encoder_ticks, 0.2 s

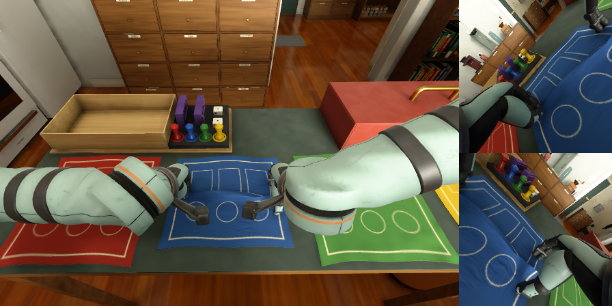R joints 131 56 -111 134 -148 83 -86, 490 -94 17, 1 0 -100, 100 -4 1, 54, tips 13 6 105, 18 72 105, 4 73 105. L joints 82 55 -60 134 84 -121 128, 494 97 12, 3 0 -100, -100 4 -3, 0, tips 14 -41 101, 17 -51 105, 4 -49 104. Torso joints 94. Base. Head 0 28. Camera 266 0 402, 67 0 -75, 0 -100 0
3537,2690,782,3570,360,2991,1069,54,13,6,105,18,72,105,4,73,105,2987,2675,1370,3576,3002,677,3510,0,14,-41,101,17,-51,105,4,-49,104,94,0,0,2048,2049,2366

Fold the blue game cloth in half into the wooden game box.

3537,2695,787,3557,384,2978,1051,44,13,12,105,18,66,105,4,67,105,2982,2673,1367,3575,3000,679,3507,0,17,-62,89,17,-30,96,4,-41,101,93,0,0,2048,2049,2366
